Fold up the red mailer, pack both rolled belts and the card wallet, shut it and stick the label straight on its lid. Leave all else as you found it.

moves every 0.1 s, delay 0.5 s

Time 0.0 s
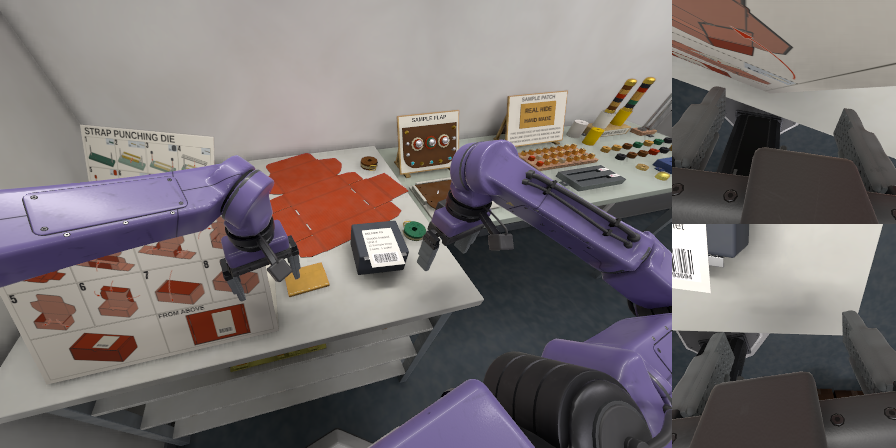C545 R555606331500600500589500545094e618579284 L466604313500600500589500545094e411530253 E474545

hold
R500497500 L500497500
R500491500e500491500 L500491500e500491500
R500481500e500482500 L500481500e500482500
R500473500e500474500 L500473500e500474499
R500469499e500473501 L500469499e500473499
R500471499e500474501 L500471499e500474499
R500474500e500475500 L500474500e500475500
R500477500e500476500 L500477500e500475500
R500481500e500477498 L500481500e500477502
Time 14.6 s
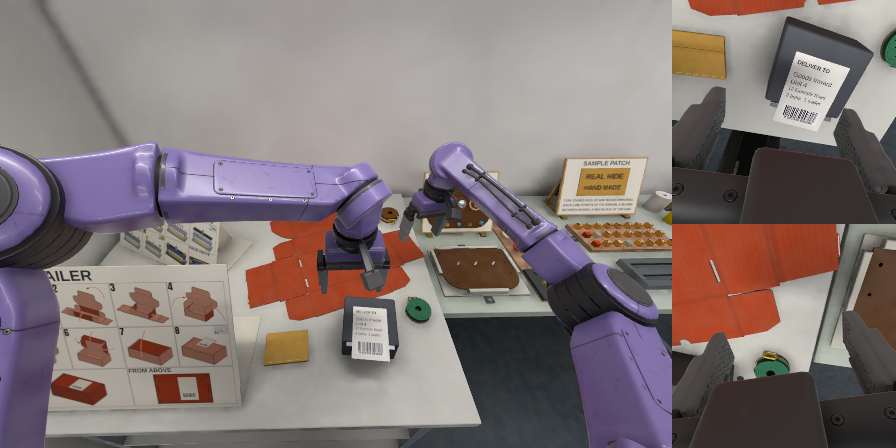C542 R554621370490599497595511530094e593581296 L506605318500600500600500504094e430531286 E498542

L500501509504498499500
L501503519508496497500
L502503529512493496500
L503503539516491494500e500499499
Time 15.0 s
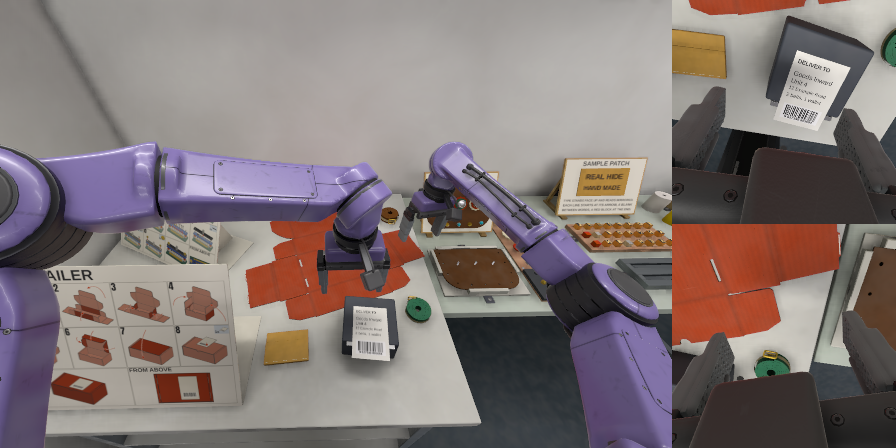C542 R554621370490599497595511530094e593581296 L506605318500600500600500504094e430531286 E498542

L504501546519490492500e501498499
L504498553522490490500e500498498
L505494558524490487500e499498499
L507490561525491484500e499499499
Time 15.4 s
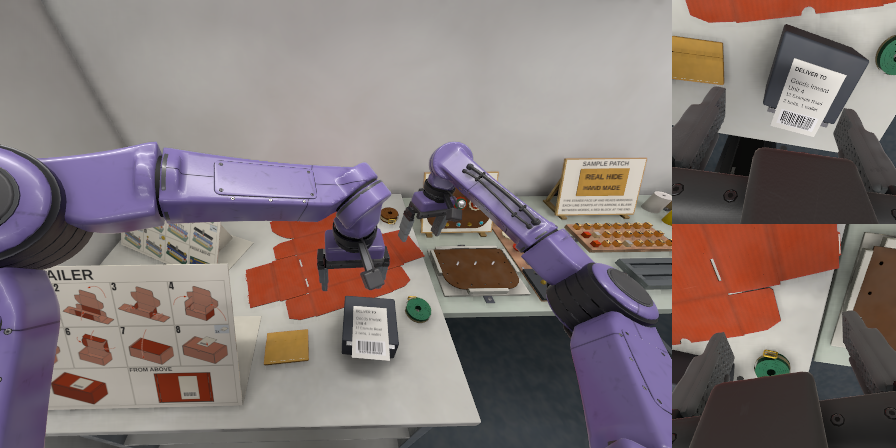C542 R554621370490599497595511530094e593581296 L506606322502600506600498507094e430531286 E498542

L509485560526492481500e498498499
L511480557525495479500e498498498
L513476551523499477500e498498498
L515475543520504475500e498498498
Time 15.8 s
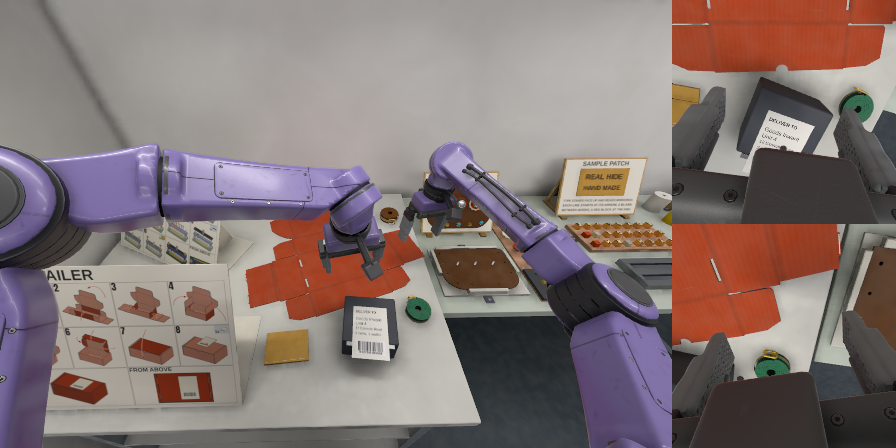C542 R554621370490599497595511530094e593581296 L507606342511594534597483518094e430531286 E498542

L517477532516508475500e498498498
L517480520511512476500e498498498
L516486507505516479500e498498498
L512493495499520482500e497498499
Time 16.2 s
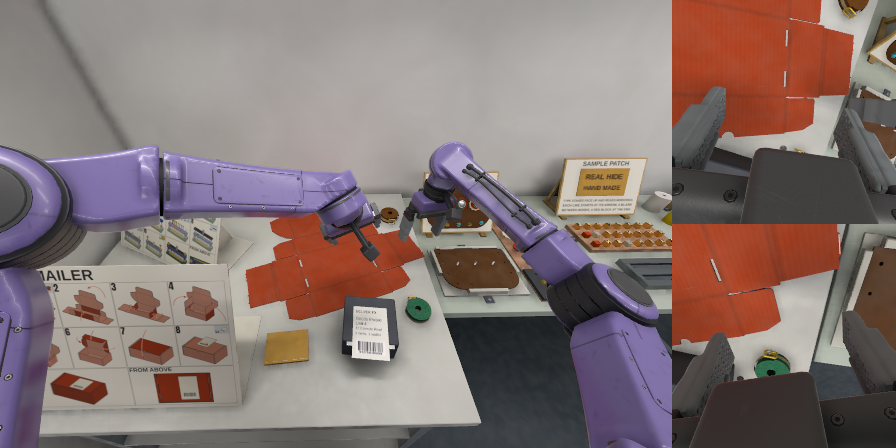C542 R554621370490599497595511530094e593581296 L511600363528575560588454515094e430530285 E498542

L506503484492522486500e497499499
L497513475486522492500e496499499
L487523468480521498500e497499499
L476529464475519504500e498498498
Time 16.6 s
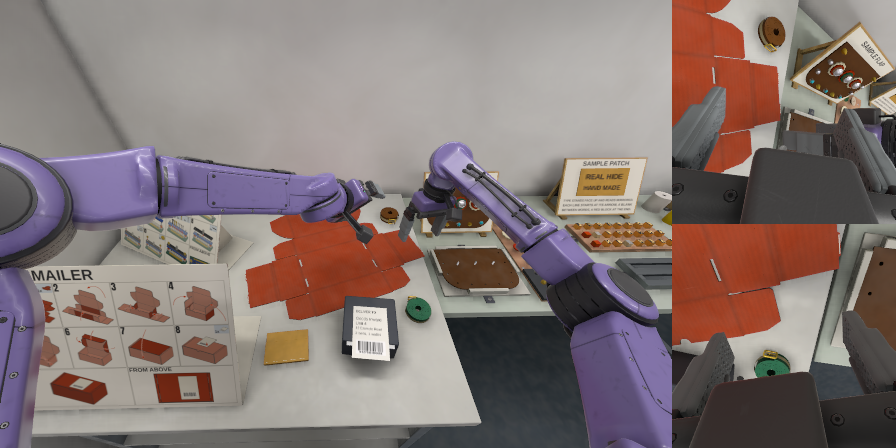C542 R554621370490599497595511530094e593581296 L517593371552555566573432499094e430530285 E498542

L465533462472516510500e498498498
L454535462470512515500e498498498
L445535464470508519500e498498498
L439532467471504523500e499498498
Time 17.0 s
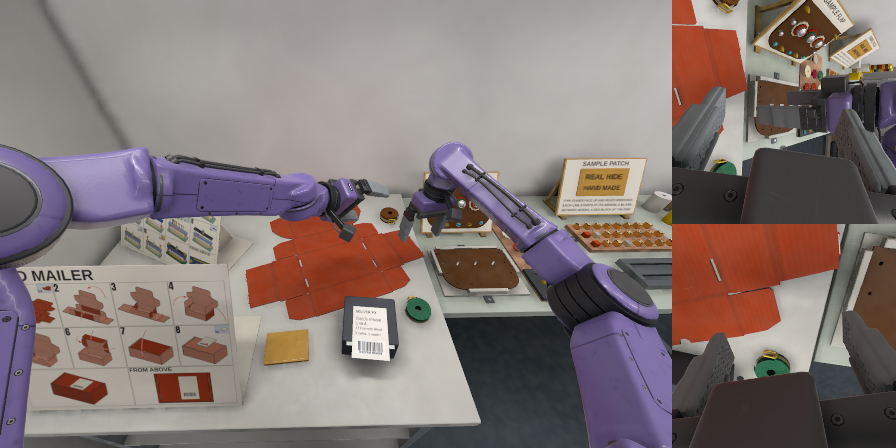C542 R554621370490599497595511530094e593581296 L517596364576552540560421490094e428529284 E498542

L436527470474501525500e499499498
L435522474477499526500e499499498
L437516477480497525500e500499499
L442511481483496524500e500499500
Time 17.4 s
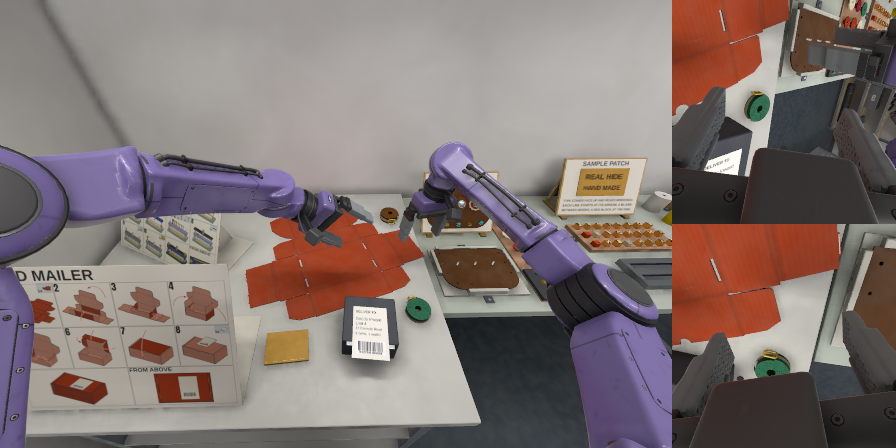C542 R554621370490599497595511530094e593581296 L505607352572569510569427504094e427529284 E498542

L450507485486496521500e501499500
L459504488489497518500e501500501
L469502491492498514500e501500501
L480501494495498510500e501500500
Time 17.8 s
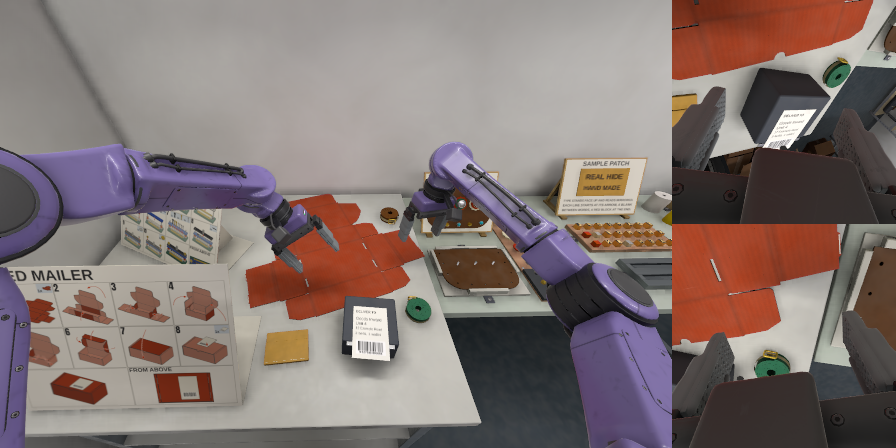C542 R554621370490599497595511530094e593581296 L479617341545587482588459524094e426528283 E498542

L489501497
hold
hold
hold
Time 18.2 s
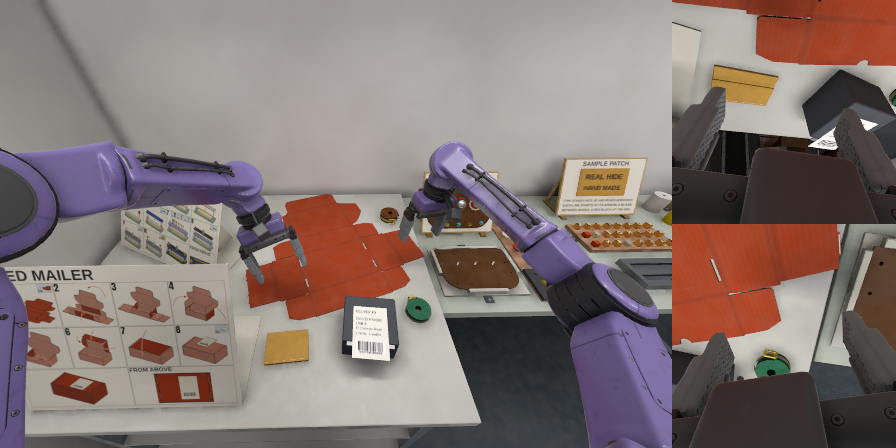C542 R554621370490599497595511530094e593581296 L463619336525592470593485532094e426528283 E498542

R493520493500499500460 L509521496500500500460
R487541485500499500460 L517542492500500500460
R482559480500498500460e509530489 L523559489499501500463
R483560480500498500500e506531490 L523560490
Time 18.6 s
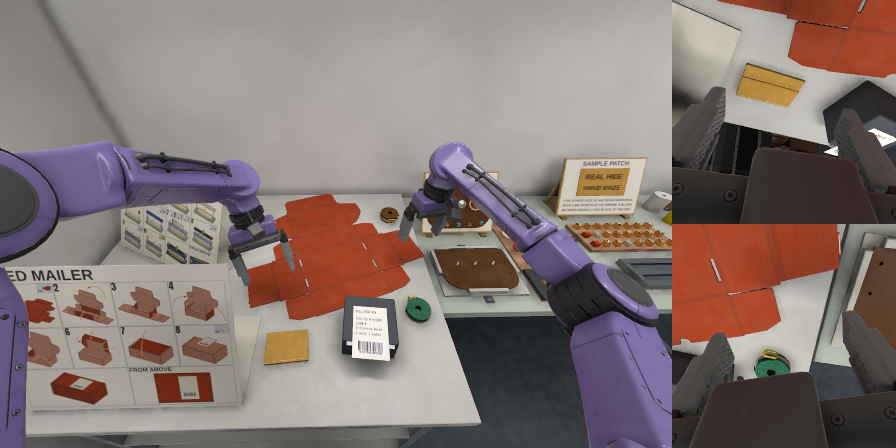C542 R554621370490599497595511530094e593581296 L460619335521593469594490533094e426527283 E498542

R486554484e502528491 L518555492
R490546489500499500500e499522494 L512548494
R495534494 L506535496
R498524497 L502525498
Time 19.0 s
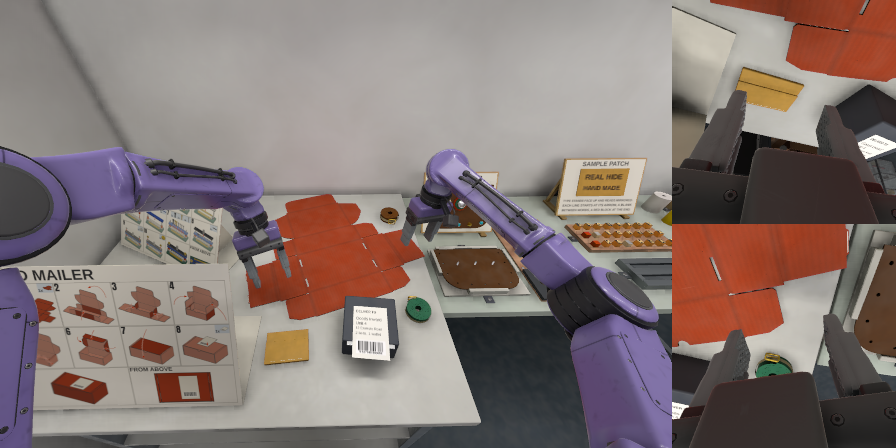C542 R552630367490599497594510531041e596587294 L464628334521592468594490533041e429532287 E498542

R500512500 L500512500
L500507500
hold
hold
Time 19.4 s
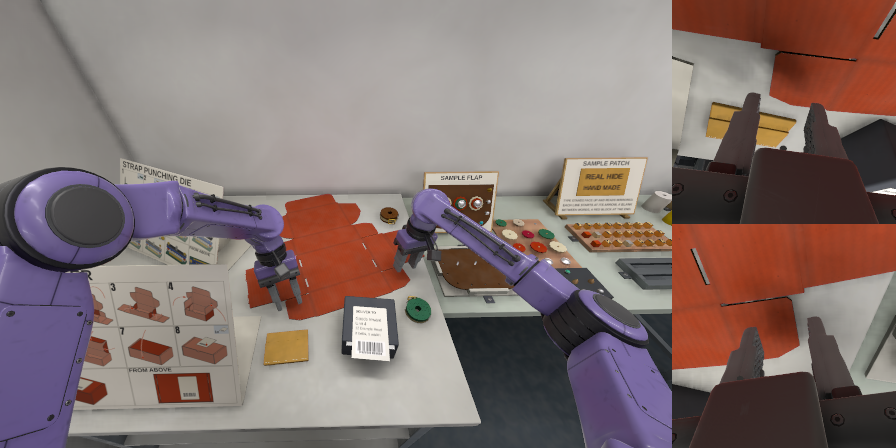C542 R547650361490599497594510533040e596596291 L470649331521592467594490533040e433541292 E498542

R500504499 L501504500
R499502499 L502502501
R498501499 L502501501
R497501498 L503501501
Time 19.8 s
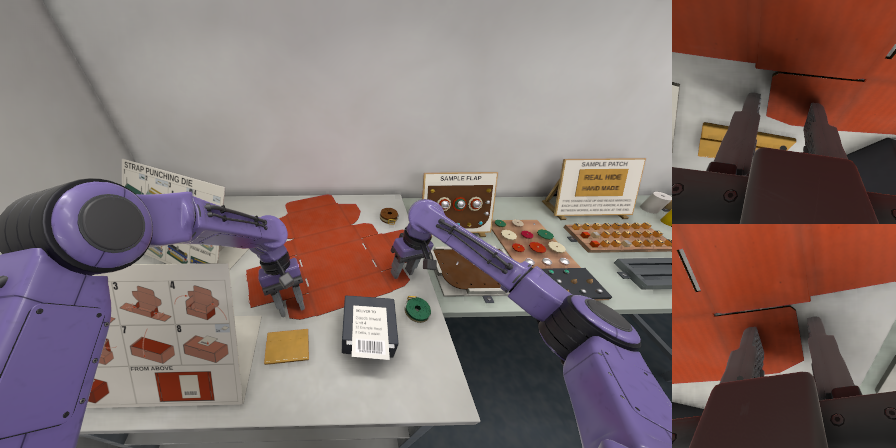C542 R547652362491600498594510533040e595596292 L470651332521593468594490533039e434543294 E498542

R494501498 L506501502
R493501497 L508500503
R493500498 L508500503
R496499499 L505499502
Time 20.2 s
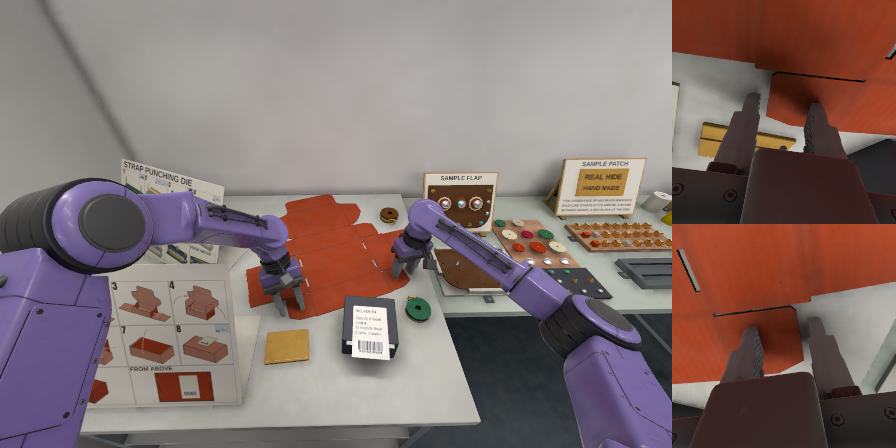C542 R547652361491600498594509533040e596596292 L470650331520592468594491533040e434542293 E498542

R497498499 L504498502
R497496499 L503496501
R497493499 L503493501
R496490499 L503490501501500498500
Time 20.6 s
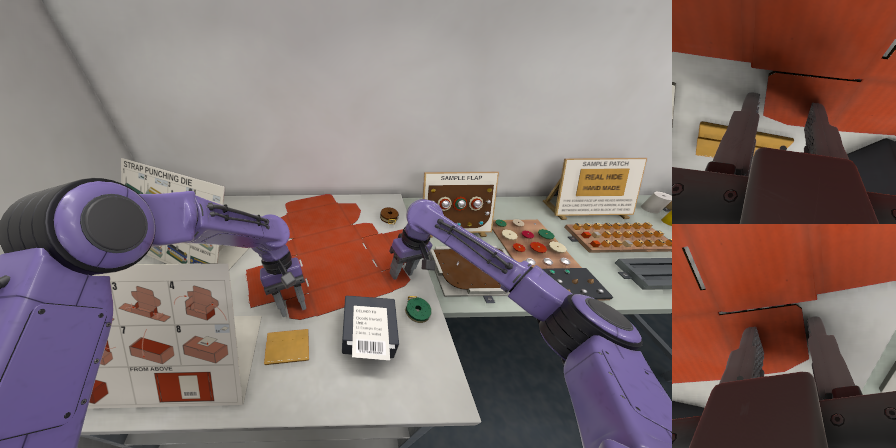C542 R545652361491600497594510533040e596596292 L472650331520592468594491533040e435543293 E498542

R495487498499500504500 L504487501502500496500
R494485498497500507500e501499500 L506484502503500493500
R492482497496499510500e501501499 L507481503503500491500
R489481497496499511500e501498500 L509480504504500489500
